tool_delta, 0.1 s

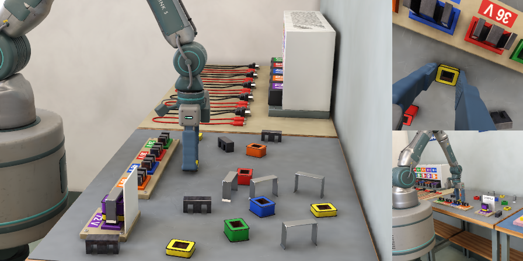R -9 467 1271, 1 100 0, 7 0 100, 43. Camera 481, 0 29 96, 100 0 0

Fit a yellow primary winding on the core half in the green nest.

R500501479500500496493
